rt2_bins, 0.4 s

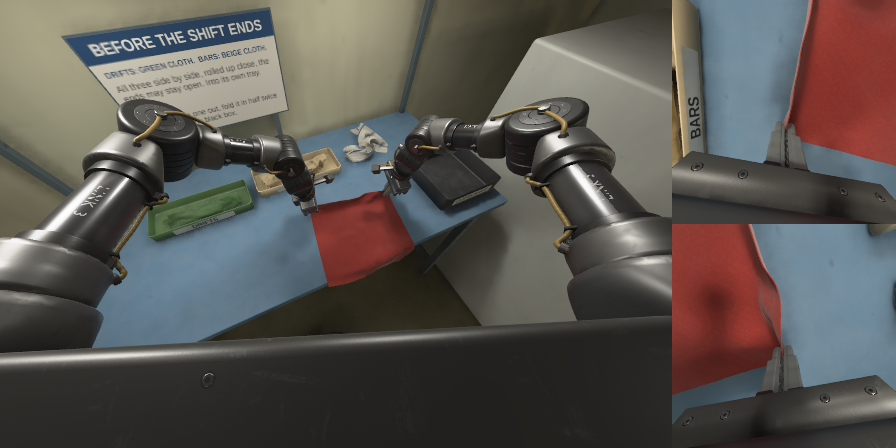R 657 -218 36, 19 15 -97, 96 20 22, 2. L 599 51 34, 23 -14 -96, -96 -18 -21, 2. Base. Head -3 57. Camera 120 -4 671, 54 -3 -84, -5 -100 0

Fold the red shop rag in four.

0 148 132 122 130 121 126 243 148 132 122 129 121 128 248 128 128 128 128 128
